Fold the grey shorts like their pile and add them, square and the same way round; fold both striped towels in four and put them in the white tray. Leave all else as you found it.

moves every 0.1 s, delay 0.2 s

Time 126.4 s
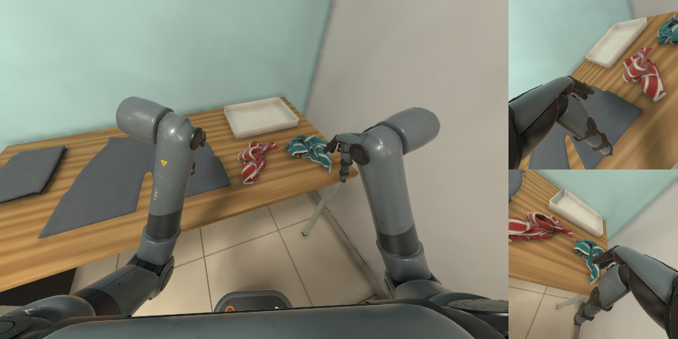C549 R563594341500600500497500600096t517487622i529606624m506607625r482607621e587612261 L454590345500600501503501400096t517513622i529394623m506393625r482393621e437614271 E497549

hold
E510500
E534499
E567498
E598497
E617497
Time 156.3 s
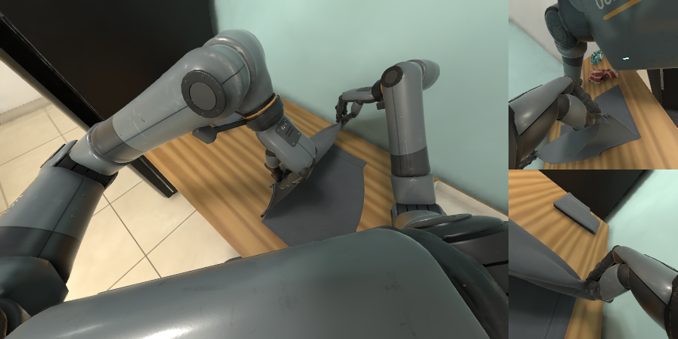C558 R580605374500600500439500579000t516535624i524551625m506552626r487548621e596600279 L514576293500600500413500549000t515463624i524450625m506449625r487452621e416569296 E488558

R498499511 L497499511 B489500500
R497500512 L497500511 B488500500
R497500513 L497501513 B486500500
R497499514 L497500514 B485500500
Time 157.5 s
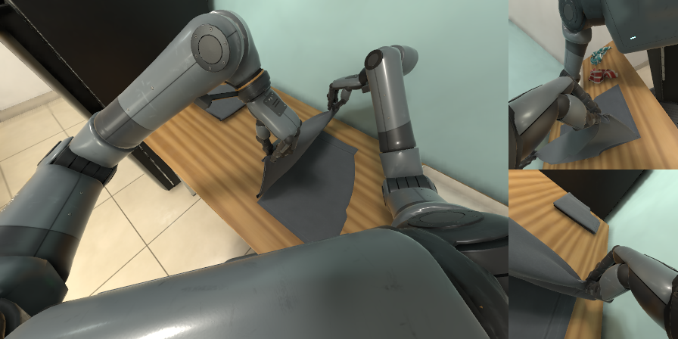C558 R576605393500600500439500579000t516535624i524551625m506552626r487548621e591593294 L510576311500600500413500549000t515463624i524450625m506449625r487452621e417567296 E488558

R496499514 L497499514 B485500500
R497499514 L497500513 B486500500
R497500513 L497500513 B486500500
R497500512 L497500512 B487500500
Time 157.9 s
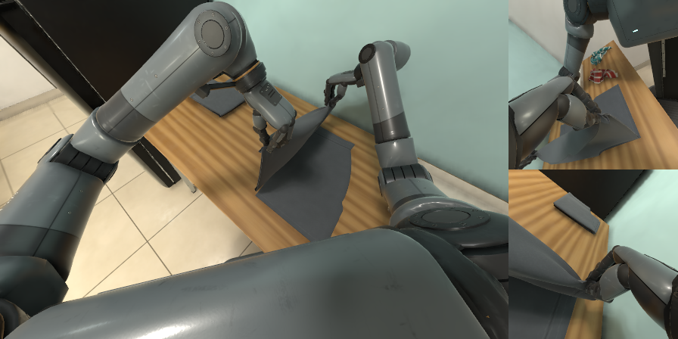C558 R575605398500600500439500579000t516535624i524551625m506552626r487548621e589590299 L509576317500600500413500549000t515463624i524450625m506449625r487452621e417566297 E488558

R497499511 L497500510 B489500500
R498499510 L498500509 B490500500
R498500509 L498500509 B490500500
R498500508 L498500508 B492500500
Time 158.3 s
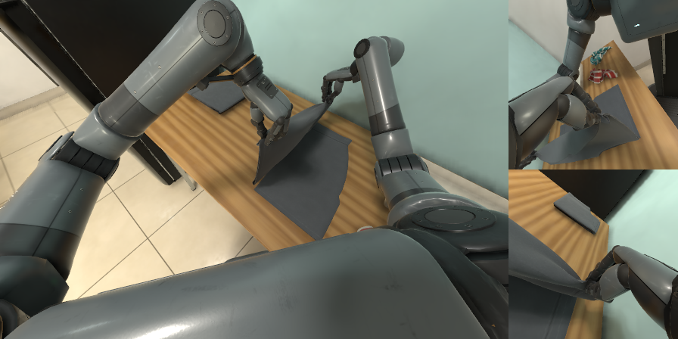C558 R574605405500600500439500579000t516535624i524551625m506552626r487548621e587587304 L507576323500600500413500549000t515463624i524450625m506449625r487452621e419565298 E488558

R499499506 L498499505 B494500500
R499500505 L498499505 B495500500
R499500503 L499500504 B496500500
R500500502
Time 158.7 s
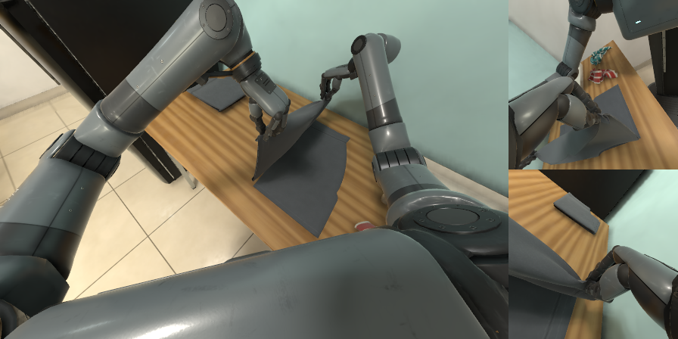C558 R573605408500600500439500579000t516535624i524551625m506552626r487548621e585585306 L507576326500600500413500549000t515463624i524450625m506449625r487452621e419564298 E488558

hold
hold
hold
hold
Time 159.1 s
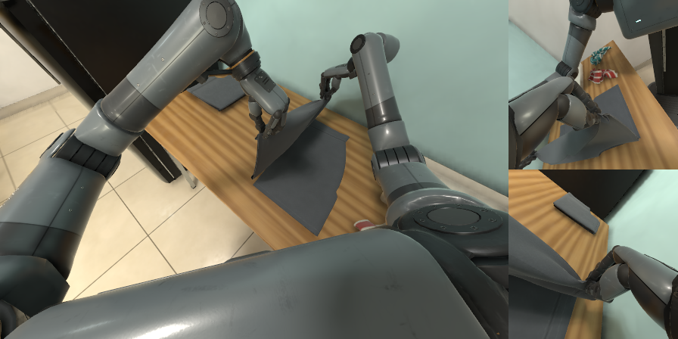C558 R573605408500600500439500579000t516535624i524551625m506552626r487548621e585584307 L507576327500600500413500549000t515463624i524450625m506449625r487452621e419564299 E488558

hold
hold
hold
hold
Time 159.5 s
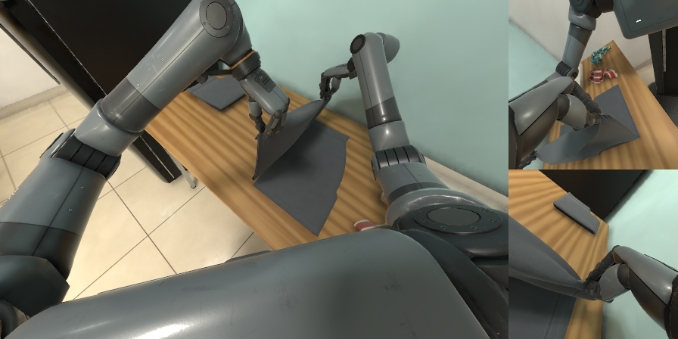C558 R573605408500600500439500579000t516535624i524551625m506552626r487548621e585584307 L507576327500600500413500549000t515463624i524450625m506449625r487452621e419564299 E488558

hold
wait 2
R501500499 L502500498
R503500497 L505501495
R505501495 L509502491
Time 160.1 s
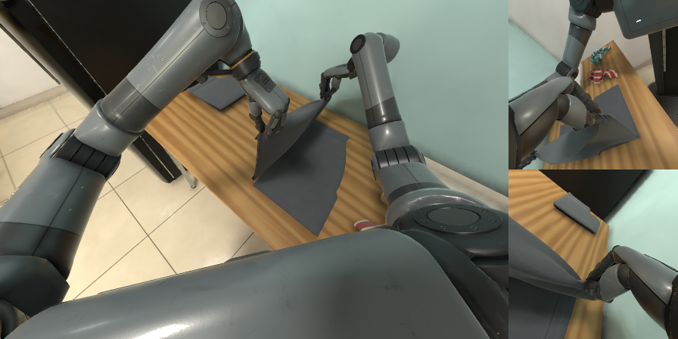C558 R573605408500600500439500579000t516535624i524551625m506552626r487548621e585585306 L507576327500600500413500549000t515463624i524450625m506449625r487452621e419564299 E488558

R508502493 L513504487
R510503491 L517506485
R511503490 L519507483
R511504490 L520509482
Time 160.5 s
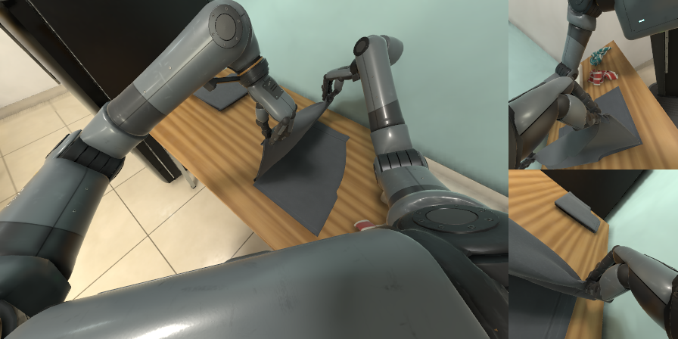C558 R576606406500600500439500579000t516535624i524551625m506552626r487548621e586586305 L511578323500600500413500549000t515463624i524450625m506449625r487452621e421565299 E488558

R511505489 L520510481
R511507489 L520512481500499500500
R511507490 L519513482
R511508490 L518514483
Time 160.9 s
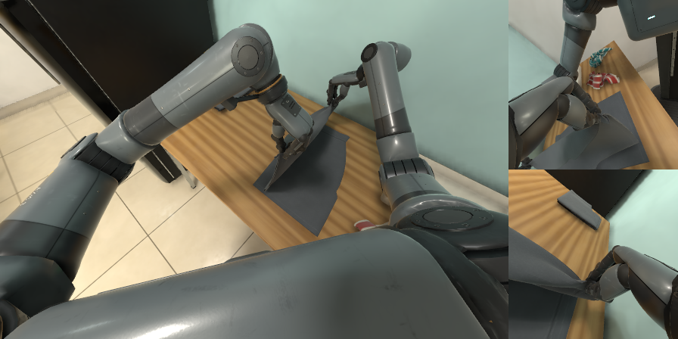C558 R581608401500600500439500579000t516535624i524551625m506552626r487548621e589588300 L520582315500600500413500549000t515463624i524450625m506449625r487452621e424567299 E488558

R510508490 L518515483
R510509491 L518517483
R510510491 L517518484
R509510491 L516519485
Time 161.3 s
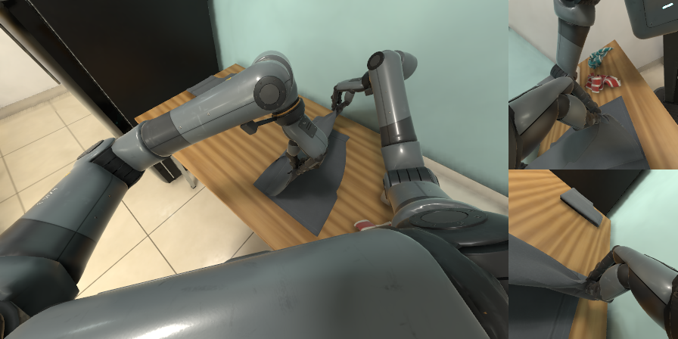C558 R586612396500600500439500579000t516535624i524551625m506552626r487548621e592591295 L529590306500600500413500549000t515463624i524450625m506449625r487452621e429572299 E488558

R509511491 L516520485
R508512492 L515521485500499500500
R508513492 L514522486
R508513493 L513523488
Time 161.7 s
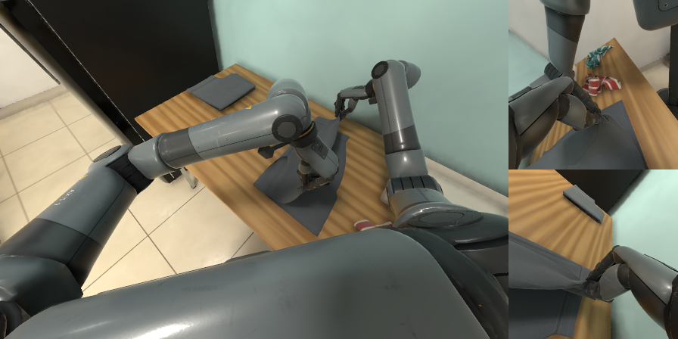C558 R590617393500600500439500579000t516535624i524551625m506552626r487548621e594593291 L536599300499600500412500548000t515463624i524450625m506449625r487452621e433575298 E488558

R507513494 L511524489
R506513494 L510524490
R506513494 L510523491
R505512495 L508521492501499500500
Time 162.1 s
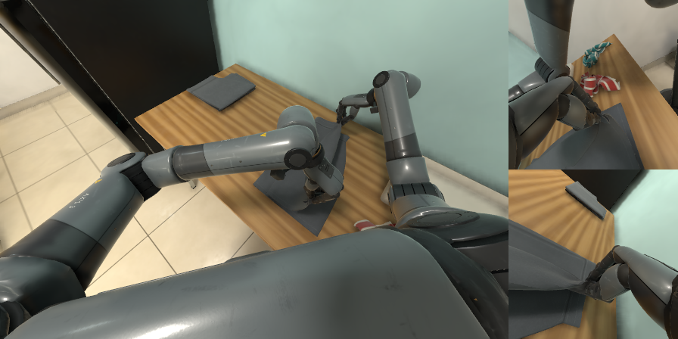C558 R593623390500600500439500579000t516535624i524551625m506552626r487548621e595595288 L541608295500600499412500548000t515463624i524450625m506449625r487452621e435579297 E488558

R504510497 L506518493
R502506498 L504513496
R501504499 L502508498
hold
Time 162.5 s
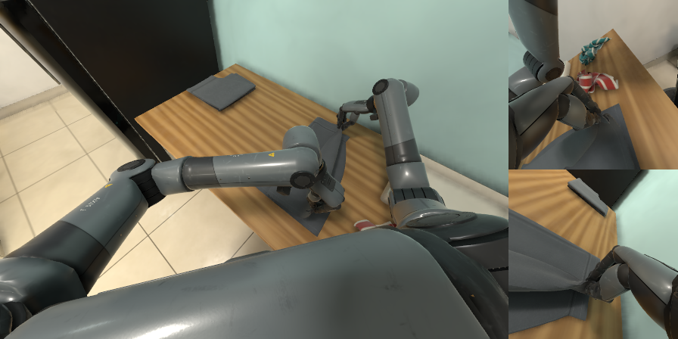C558 R595628388500600500439500579000t516535624i524551625m506552626r487548621e595596286 L545617292499600500412499547000t515463624i524450625m506449625r487452621e438582295 E488558

hold
hold
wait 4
R498498501 L497497502
R496496502 L494493504
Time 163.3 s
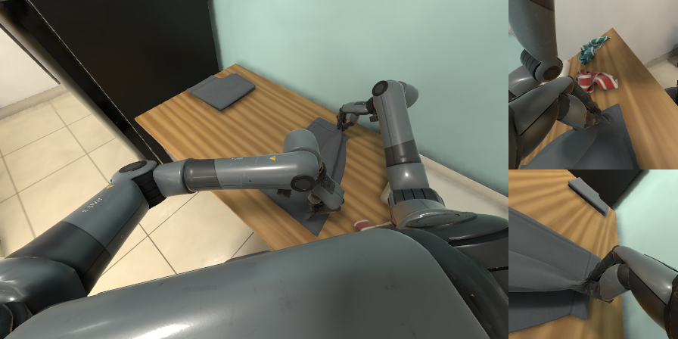C558 R595628388500600500439500579000t516535624i524551625m506552626r487548621e595597285 L545618292500600500412500547000t515463624i524450625m506449625r487452621e438583295 E488558

R494492505 L490488508
R491489508 L487483511500501500500
R489487510 L483480514
R488487511 L481478516
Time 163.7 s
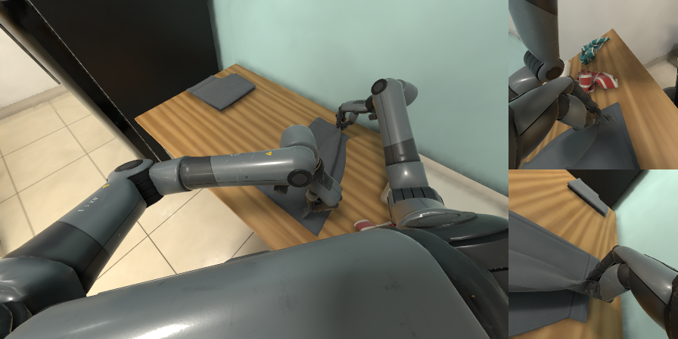C558 R593627389500600500439500579000t516535624i524551625m506552626r487548621e594596286 L542615294500600500412500547000t515463624i524450625m506449625r487452621e436582295 E488558

R487486512 L480477518499501500500
R487486512 L479477518
R487487512 L479477518
R487487512 L479478518
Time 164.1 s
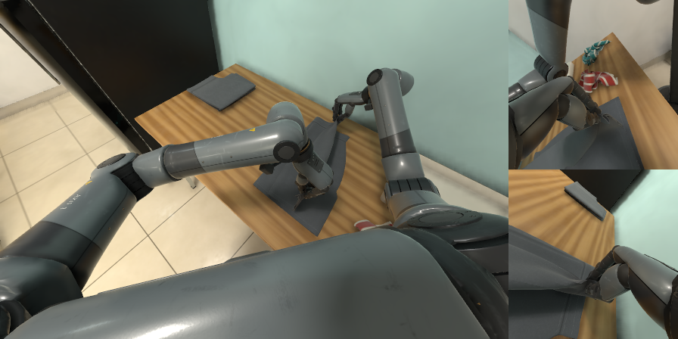C558 R587620395500600500439500579000t516535624i524551625m506552626r487548621e592593293 L533605302500600500412500548000t515463624i524450625m506449625r487452621e429577297 E488558

R486487512 L479479519500501500500
R486488513 L479479519
R486489513 L479479519
R485488513 L479480519
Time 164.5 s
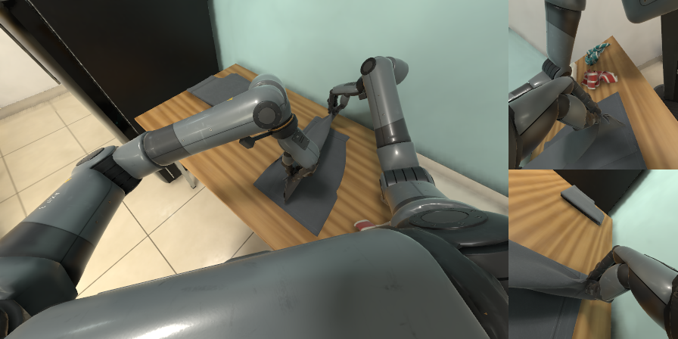C558 R582615400500600500439500579000t516535624i524551625m506552626r487548621e590591297 L525596309500600500413500549000t515463624i524450625m506449625r487452621e425574297 E488558

R485489513 L478480519
R485489513 L478481519500501500500
R485489513 L478481520
R486490512 L478482519
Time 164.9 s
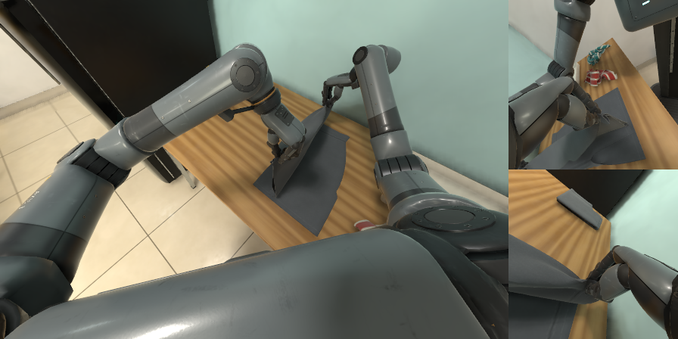C558 R575610406500600500439500579000t516535624i524551625m506552626r487548621e586586305 L515586319500600500413500550000t515463624i524450625m506449625r487452621e420568298 E488558

R487491512 L480484518
R489493510 L483486515500501501500
R492495507 L488490511
R495497504 L492494507
